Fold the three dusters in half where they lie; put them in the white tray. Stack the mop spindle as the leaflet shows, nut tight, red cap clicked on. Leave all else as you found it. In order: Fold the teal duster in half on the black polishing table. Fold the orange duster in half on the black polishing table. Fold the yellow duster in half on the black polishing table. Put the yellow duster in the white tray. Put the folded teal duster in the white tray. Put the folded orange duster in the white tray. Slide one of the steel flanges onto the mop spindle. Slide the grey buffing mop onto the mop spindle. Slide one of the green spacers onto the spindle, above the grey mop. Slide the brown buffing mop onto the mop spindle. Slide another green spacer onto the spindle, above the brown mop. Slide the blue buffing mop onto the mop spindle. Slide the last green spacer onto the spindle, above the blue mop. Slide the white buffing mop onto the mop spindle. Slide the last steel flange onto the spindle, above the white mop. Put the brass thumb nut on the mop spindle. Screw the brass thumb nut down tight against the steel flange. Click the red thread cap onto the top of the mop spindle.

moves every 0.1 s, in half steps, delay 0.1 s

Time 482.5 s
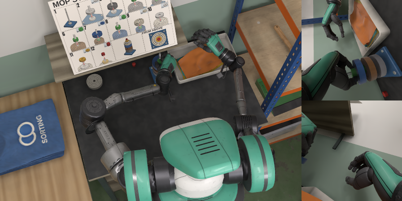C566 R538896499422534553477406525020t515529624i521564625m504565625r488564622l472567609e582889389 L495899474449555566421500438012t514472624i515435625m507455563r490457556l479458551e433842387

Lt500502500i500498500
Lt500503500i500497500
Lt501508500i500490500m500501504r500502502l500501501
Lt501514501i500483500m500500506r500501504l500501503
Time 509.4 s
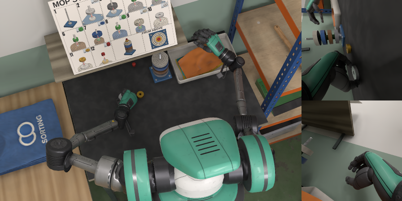C566 R538896499422534553477406525020t515529624i521564625m504565625r488564622l472567609e582889389 L451926442453564560421500439024t515481624i516429625m506456566r491460558l479461553e403848350

Lm500500497r499499498l500499498
hold
hold
L502486499m500499499r500499499l500499499
L502472499
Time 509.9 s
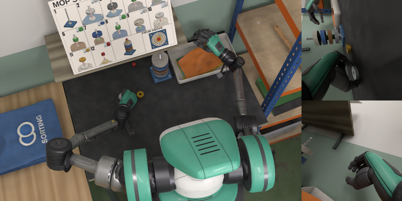C566 R538896499422534553477406525020t515529624i521564625m504565625r488564622l472567609e582889389 L451926442453564560421500439024t515481624i516429625m506456563r490459557l479460552e403847350

L501462498
L501458496r500498499
L504456499
L508456502
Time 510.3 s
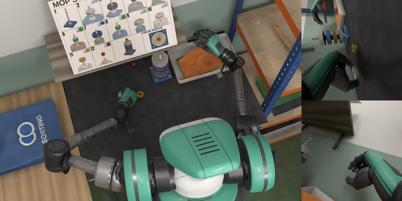C566 R538896499422534553477406525020t515529624i521564625m504565625r488564622l472567609e582889389 L451918442453564560421500439024t515481624i516429625m506455563r490457556l478459551e401844347

L515456504
L523452506
L531452508
L539452510e509482527
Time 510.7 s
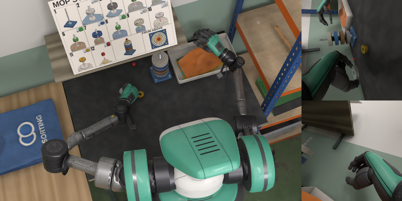C566 R538896499422534553477406525020t515529624i521564625m504565625r488564622l472567609e582889389 L455909443453564560421500438024t515481624i516429625m506455563r490457556l478459551e401842348

L542452513e510478532
L542452513
L542452513
L542454513
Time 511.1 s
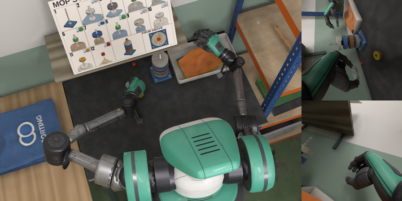C566 R538896499423534553477406525020t515529624i521564625m504565625r488564622l472567609e582889389 L464899446453564560421500438024t515481624i516429625m506455563r490457556l478459551e404838355

L541454515
L542452520
L544454522
L545456524e525472540
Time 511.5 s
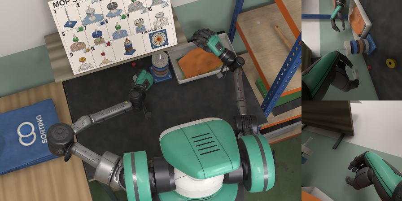C566 R538896499423534553476406525020t515529624i521564625m504565625r488564622l472567609e582889389 L473889449452564560421500438024t515481624i516429625m506455563r490457556l478459551e408834363

L545460524
L543466526500502500500
L540472527
L540478529
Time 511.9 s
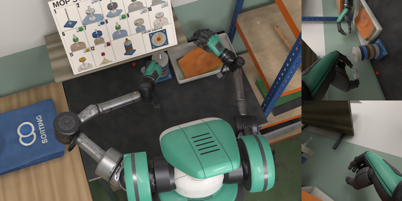C566 R538896499423534553477406525020t515529624i521564625m504565625r488564622l472567609e582889389 L482881455453564561421499439024t515481624i516429625m506455563r490457556l478459551e415829371

L539482533
L535486538
L531490539501500498500
L527494538e532494527
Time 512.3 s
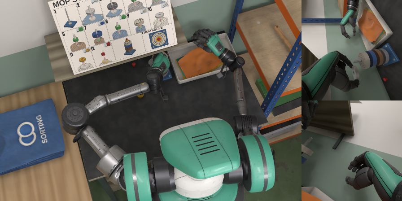C566 R538896499423534553476406525020t515529624i521564625m504565625r488564622l472567609e582889388 L490878463453564561421499439024t515481624i516429625m506455563r490457556l478459551e422828379

L523496537t502486497l500499500e533492525
L519498536500500500500
L514504533
L511506528
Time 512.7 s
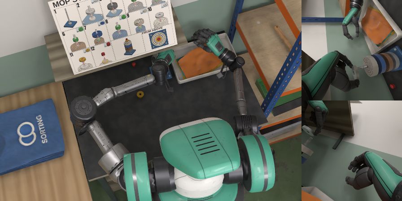C566 R538896499423534553477406525020t515529624i521564625m504565625r488564622l472567609e582889389 L495878471453564560421500438024t516481624i516429625m506455563r490457555l478458551e429827384

L506502516
hold
hold
hold
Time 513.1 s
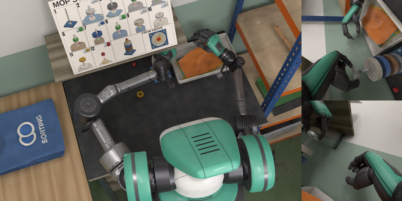C566 R538896499422534553477406525020t515529624i521564625m504565625r488564622l472567609e582889389 L496878474453564560421500439024t516481624i516429625m506455563r490457555l478458551e430828385

L500500500
L500504500
L500508500
L500510500
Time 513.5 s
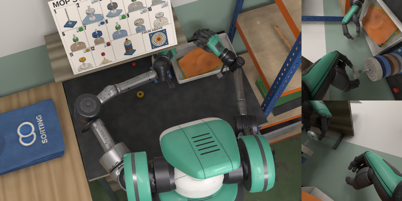C566 R538896499422534553477406525020t515529624i521564625m504565625r488564622l472567609e582889389 L496879474453564560421500439024t516481624i516429625m506455563r490457555l478458551e430828385

L498512499
L501512498
L501510498
L501510498
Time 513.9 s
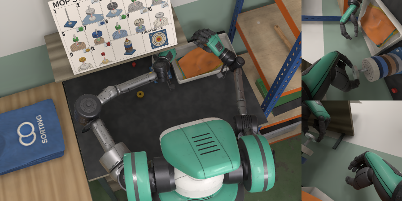C566 R538896499422534553476406525020t515529624i521564625m504565625r488564622l472567609e582889389 L495882474453564560421500439024t516481624i516429625m506455563r490457555l478458551e430830385

L500510500
L500510500
L500510500
L501510498
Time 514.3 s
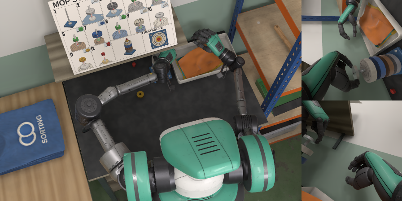C566 R538896499422534553476406525020t515529624i521564625m504565625r488564622l472567609e582889389 L495884474453564560421500439024t516481624i516429625m506455563r490457555l478458551e430831385

L501510498
L501510498
L500510500
L500510500t500486498i501513498
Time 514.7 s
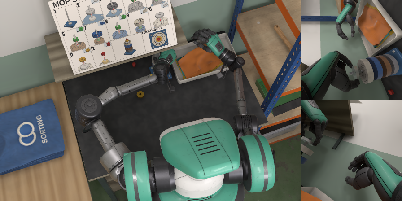C566 R538896499422534553477406525020t515529624i521564625m504565625r488564622l472567609e582889389 L495886474453564560421500439024t516481624i516429625m506455563r490457555l478458551e431833385

L500512500
L501512498
L501510498
L500508500t499489498i501511498
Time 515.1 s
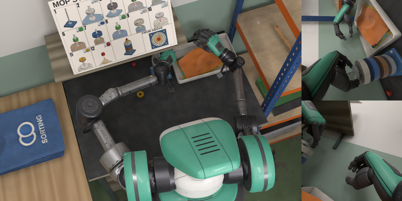C566 R538896499422534553477406525020t515529624i521564625m504565625r488564622l472567609e582889389 L495889474453564560421500439024t516481624i515428626m506455563r490457555l478458551e431834386

L500510500t499491498i501509498
L500510500t500493499i501508499
Lt500493499i501507499
L500498500t501490498i501510498m500500501r500500501
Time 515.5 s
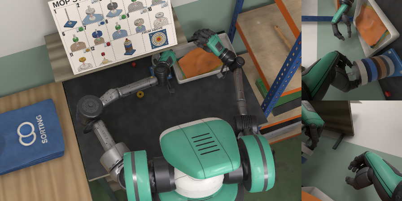C566 R538896499422534553477406525020t515529624i521564625m504565625r488564622l472567609e582889389 L496891474453564561421500439025t514482624i515429626m506455563r490457555l478458551e431835386

Lt502489498
Lt501487498i501512498
Lt501488498m500500499
hold
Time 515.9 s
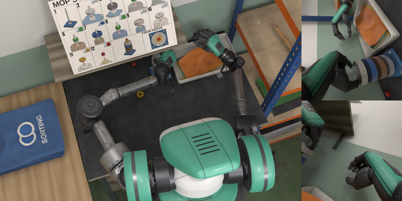C566 R538896499422534553477406525020t515529624i521564625m504565625r488564622l472567609e582889389 L496891474453564560421500439024t515482624i515429626m506455564r490457556l478458551e431835386

hold
L498500499t500492499i501507499
Lt500498500i500502500
Lt500501500i500499500m500500501
Lt500501500i500499500
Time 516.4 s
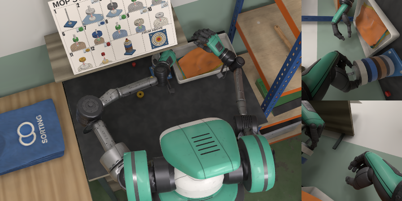C566 R538896499422534553477406525020t515529624i521564625m504565625r488564622l472567609e582889389 L495891474453564561421500439026t515483624i515428626m506455563r490457556l478458551e431835386

Lt500502500i500498500
Lt500503500i500498500
Lt500507500i500492500m500501502r500501502l500501501
Lt500507500m500501506r500503504l501502505
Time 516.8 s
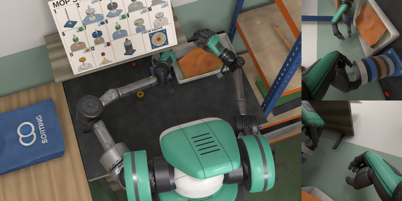C566 R538896499422534553477406525020t515529624i521564625m504565625r488564622l472567609e582889389 L495891474453564560421500439032t515486624i515424626m506455564r490457557l478458551e431835386

Lt500504500m500501507r500501503l500501503
Lt501500500i500499499m500500506r500503504l501501505
Lt500497500m500500505r500502504l501501504
hold
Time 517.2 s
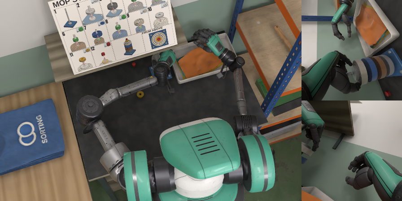C566 R538896499422534553477406525020t515529624i521564625m504565625r488564622l472567609e582889389 L495891474453564560421500439036t515489624i515419625m506456572r490461562l479460557e431835386

Lr500500502l500500502
Lm500500501r500500502l500500501
L503498497
L510494486r500499501
L516490477r500499501
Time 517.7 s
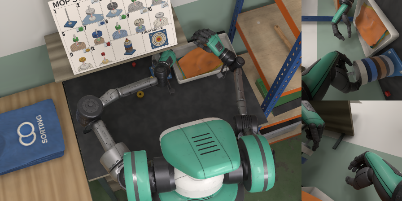C566 R538896499422534553477406525020t515529624i521564625m504565625r488564622l472567609e582889389 L496890473453564560421500439034t515487624i515419625m506457574r490461565l479461559e431835386

L520490470
L519490466
L519488460
L516488457
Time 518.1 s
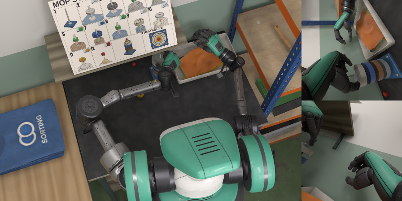C566 R538896499422534553477406525020t515529624i521564625m504565625r488564622l472567609e582889389 L500888466453564561421500439034t515487624i515419625m506457574r490460566l479461559e430834385

L511492459
L500498463e491492494
L479504461
L461508459
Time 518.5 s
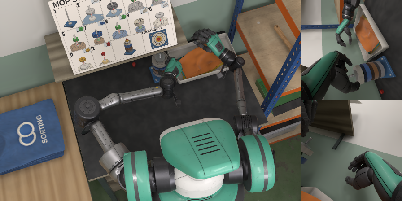C566 R538896499422534553477406525020t515529624i521564625m504565625r488564622l472567609e582890388 L500888457453564561421500439034t515487624i515419625m506457574r490460566l479461559e427833383

L448512461
L449516466
L456518472500498500500
L464520478499494502500
